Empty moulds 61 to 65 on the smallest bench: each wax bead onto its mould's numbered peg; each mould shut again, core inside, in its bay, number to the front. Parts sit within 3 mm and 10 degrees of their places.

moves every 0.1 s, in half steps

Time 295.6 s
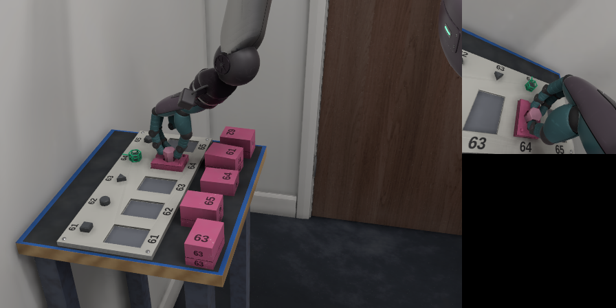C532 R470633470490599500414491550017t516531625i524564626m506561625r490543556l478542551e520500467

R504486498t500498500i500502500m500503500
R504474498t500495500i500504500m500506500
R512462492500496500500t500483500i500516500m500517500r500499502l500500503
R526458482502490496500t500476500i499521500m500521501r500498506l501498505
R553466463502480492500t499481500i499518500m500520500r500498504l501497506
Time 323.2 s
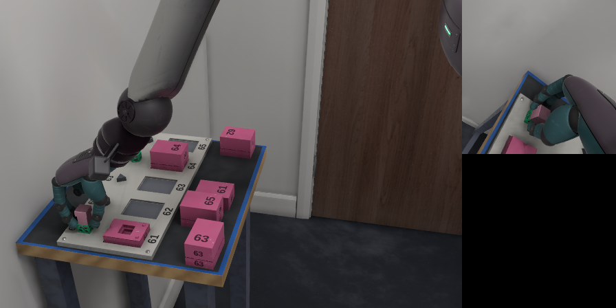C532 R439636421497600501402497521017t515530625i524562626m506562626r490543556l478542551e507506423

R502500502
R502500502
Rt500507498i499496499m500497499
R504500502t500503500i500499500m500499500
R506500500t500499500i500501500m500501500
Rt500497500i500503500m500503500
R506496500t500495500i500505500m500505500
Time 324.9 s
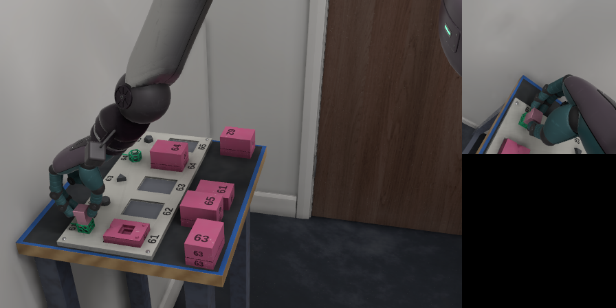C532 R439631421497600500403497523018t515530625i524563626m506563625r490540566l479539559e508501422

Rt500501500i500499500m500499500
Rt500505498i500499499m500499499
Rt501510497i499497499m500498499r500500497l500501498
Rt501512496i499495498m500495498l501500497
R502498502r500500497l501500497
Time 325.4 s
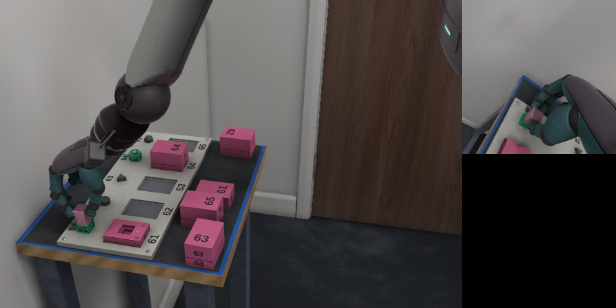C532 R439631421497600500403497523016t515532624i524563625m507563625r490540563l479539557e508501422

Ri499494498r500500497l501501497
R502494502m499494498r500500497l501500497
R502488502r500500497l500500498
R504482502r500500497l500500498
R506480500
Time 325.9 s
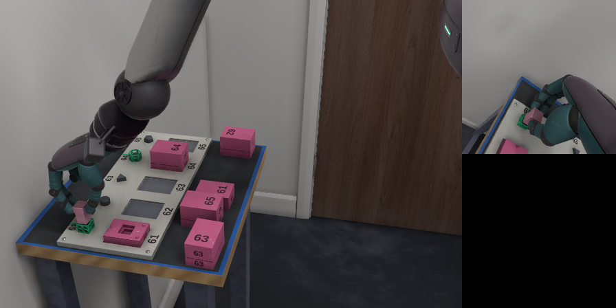C532 R439629421497600500403497523015t515532624i523563625m506562625r490540559l479539553e508500422

R516484498
R534488495m500495498r500501498l500501499e504484520
R558494491e505480532
R580500487500498500500
R582504486r499501499l500501499
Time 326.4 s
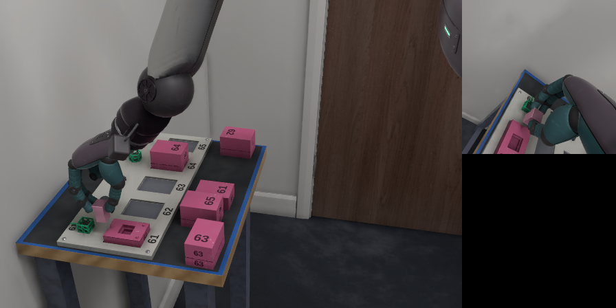C532 R449627419497600501403497523015t515532624i523563625m506562625r490541557l479541552e509495426

R568510487
R544512491
Rr500502499
R510502500
hold
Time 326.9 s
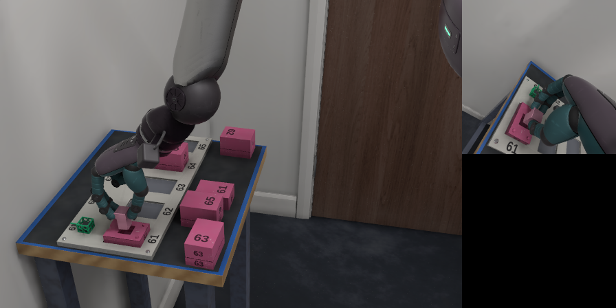C532 R456629417497600501403497522015t515532624i523563625m506562625r490543556l478541551e510495428

hold
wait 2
R504500500504496506500
R506502498506494510500
R508506496
R504508498502498506500
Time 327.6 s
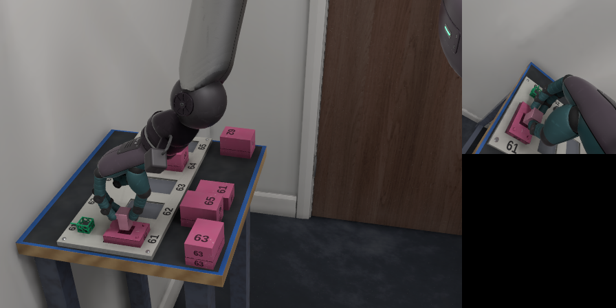C532 R457630417493600503402493520015t515532624i523563625m506562625r490543556l478541551e509496429

R502510500
R502510502
R502510502
R502510500
R502510500
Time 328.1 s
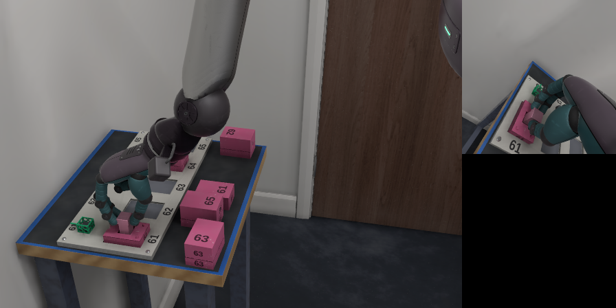C532 R457632417492600503402492519015t515532624i523563625m506562625r490543556l478541551e509499429

R502508500
hold
hold
hold
R506500502t500508498i500496499m500496498
R506500500t500503500i500499500m500499500
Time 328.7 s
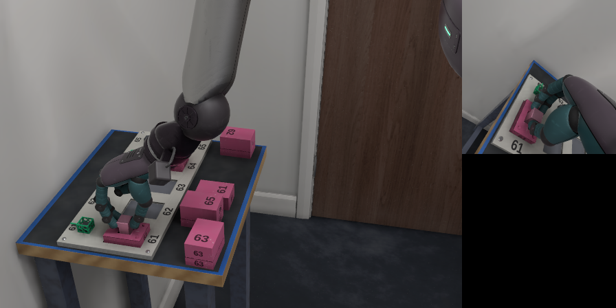C532 R457634417492600503402491519016t515532624i523563625m506562625r490543556l478541551e508500429

R506498500t500499500i500501500m500501500
R504496500
R504488500t500498500i500503500m500502500
R504478502t500496500i500504500m500504500
R506468504t500483500i500516500m500516500r500498504l500500503
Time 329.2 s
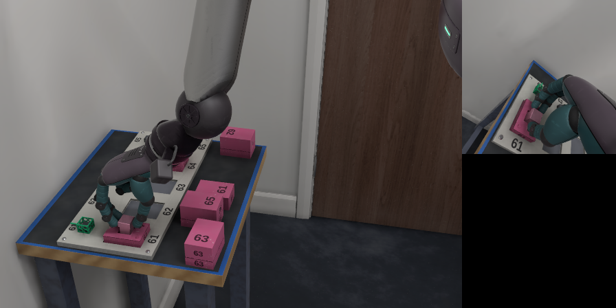C532 R458632417492600503402492519022t515529624i524566625m506565625r490543556l478541551e509499429

R510464508t500476500i500522500m500523500r500499503l500499503
R526472520500500498500t500481500r500498506l501498506
R543482535498500496500r500499504
R569494553498502494500r500500504l500500503
R587496568496502494500r500500502l500500502
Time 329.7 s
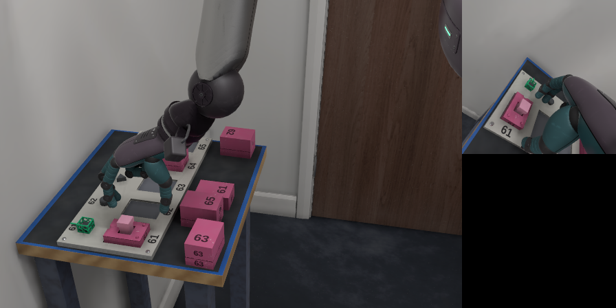C532 R464627422494600503402493520067t515506624i524588625m506588625r490541563l479539558e511492434

R599498576496502494500r500500502
R603500578496502494500r500500502
R597504576498502494500r500500502l500500501e524498586
R589510568498502494500r500499501
R569516553r500499501
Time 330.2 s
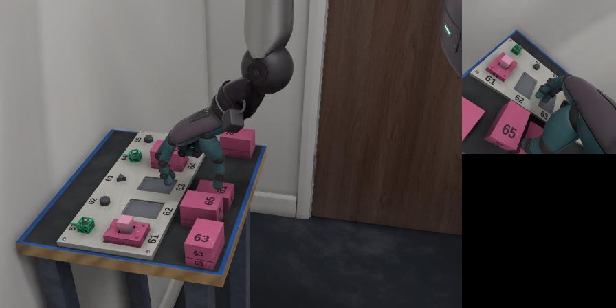C532 R484628438498600501402498521068t515505624i524588625m506588625r490541566l478539559e516491452

R549518537498502496500
R528514519
hold
R504502502
hold
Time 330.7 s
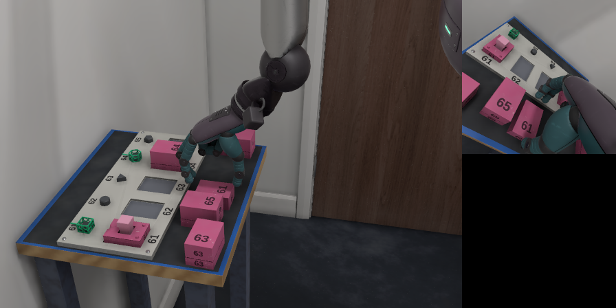C532 R491631442500600500403500522068t515505624i524588625m506588625r490540566l478539560e517493457

hold
hold
R502510502
R504522502500498500500
R504534502
R504538502
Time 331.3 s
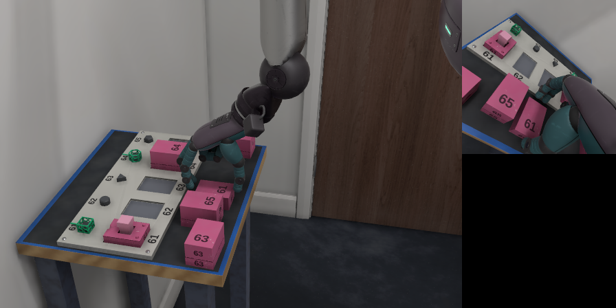C532 R491635442500600500402500522068t515505624i524588625m506588625r490540566l478539560e516496458

R502530502
R502522500t500505500i500494500m500495500
hold
R498504500t500505500i500494500m500495500
Rt500499500i500499500m500495500
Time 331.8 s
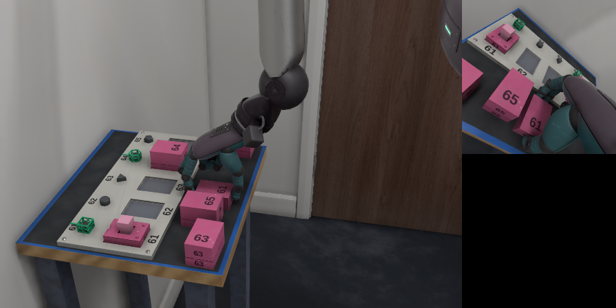C532 R491638442500600500402500521060t515508624i524583625m506583625r490540566l478539560e515501458

Rm500495500
Rt500501500i500499500m500500499
Rt501507500i500497500m500499500r500500499l501500499
Rt501512500i500495500m500497500r500500497l501500497
Rt501514500i500494500m500495500
Rm500495499r500500497l501500497
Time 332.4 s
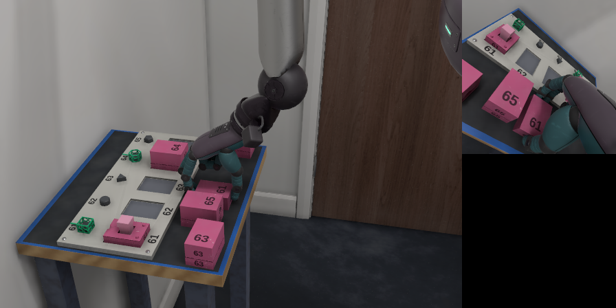C532 R490638442500600500402500521057t515509625i524581625m506582626r490540564l479539557e515501458

Ri499493500m500494499r500500497l501500498
R502492502t500512499r500500497l500500498
R502482502r500500497l500500498
R502462500r500500497l500500498
R502438500
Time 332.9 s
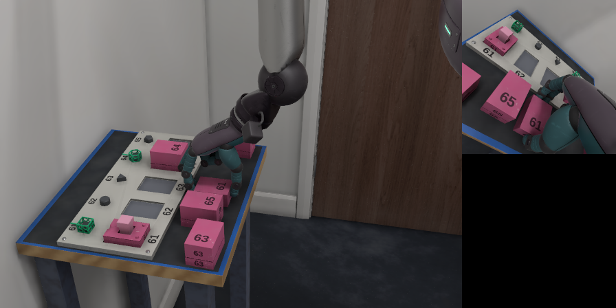C532 R491636443500600500402500521056t515510625i523581626m506581625r490540559l479539554e516498458

R494428494r500501498l500501498
R484436486
R461456469
R433476451t501511499i500494499r499501499l500501499
R409490432
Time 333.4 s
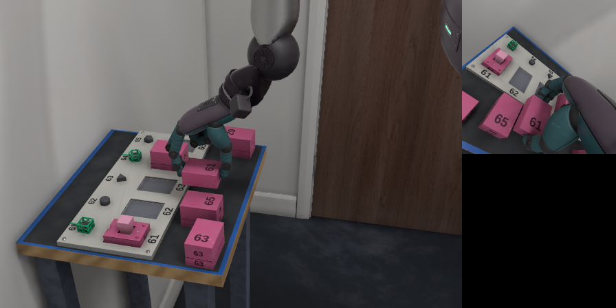C532 R484624438500600500402500522056t515510625i524581626m506581625r490541557l479541552e517487451

R395496420
R392498416r500502499
R393498418
R409502430e484520414
R433508447
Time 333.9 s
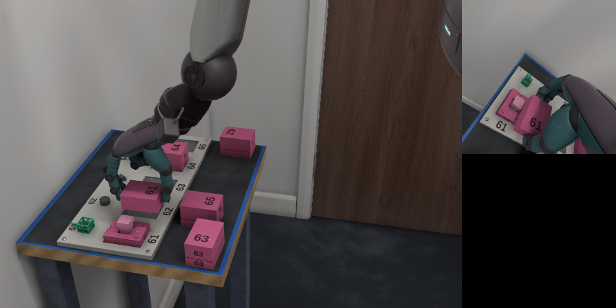C532 R462625421500600500402500521056t515510624i524581625m506581625r490543556l478541551e512488430

R461510469
R482506486
hold
hold
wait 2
R504502502
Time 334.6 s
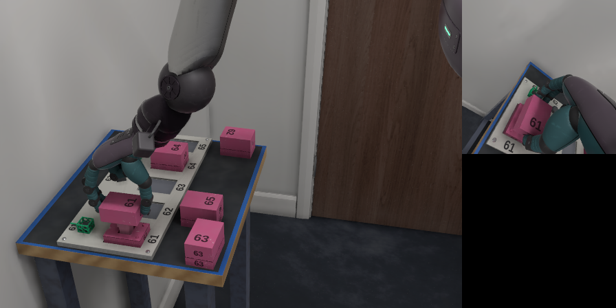C532 R456626417500600500402500521056t515510624i524581625m506581625r490543556l478541551e511491425

R504506502500502502500
R504510502
R504510502
R504512500
R504510500
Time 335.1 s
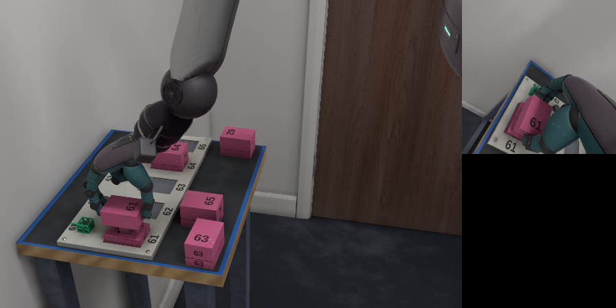C532 R457628417499600500403499522056t515510624i524581625m506581625r490543556l478541551e510493425

R502510500
R502510502
R502510502
R502510502
R502510500
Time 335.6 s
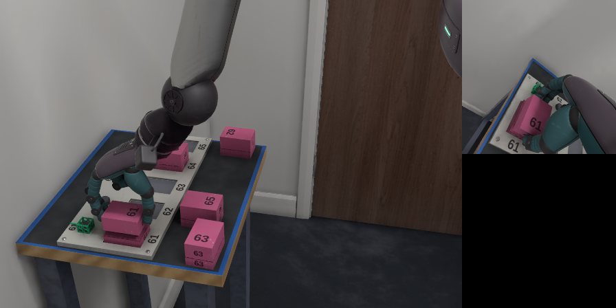C532 R457631417499600500403499522056t515510624i524581625m506581625r490543556l478541551e509496426

R502510500t502512499
R502510502
R502510502
hold
hold
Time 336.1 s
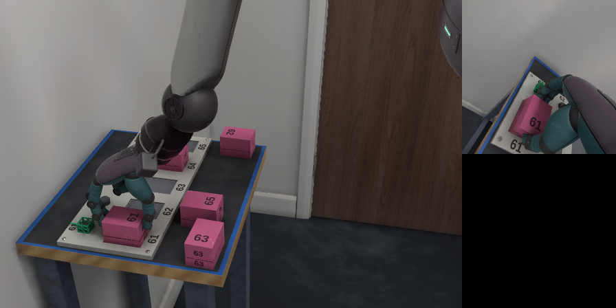C532 R457633417499600500403499522056t516510624i524581625m506581625r490543556l478541551e509498426

hold
R504500500t500509500i499495500m500496499
R506500500t500503500i500498500m500499500
Rt500499500i500501500m500501500
R506496500t500499500i500501500m500501500
R506486500t500497500i500503500m500503500
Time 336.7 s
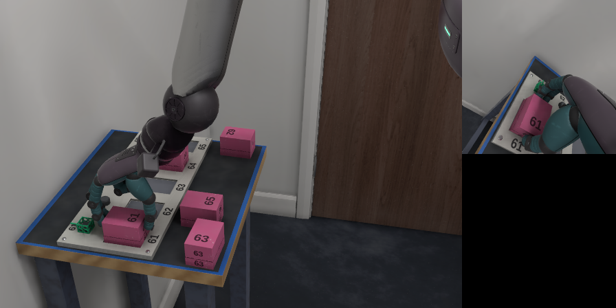C532 R457633417499600500403499522060t515509624i524583625m507583625r490543556l478541551e509498426

R504474502t500495500i500505500m500506500r500500501l500500501
R504464502t500496500i500506500m500506500r500497503l500500503
R504458504t500498500i500503500m500503500r500498506l500499503
R520468508r500500504l501498505
R540482517r500500503l500499503
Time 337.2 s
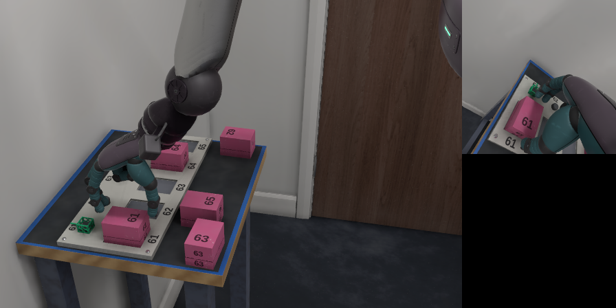C532 R459627418499600500403499522069t515505624i524589625m507589626r490541561l478540556e511492426

R573494531t500501500r500500502l500500503
R599498542r500500502l500500502
R617498548r500500502
R617500544r500500502l501500501
R595504536l501500501
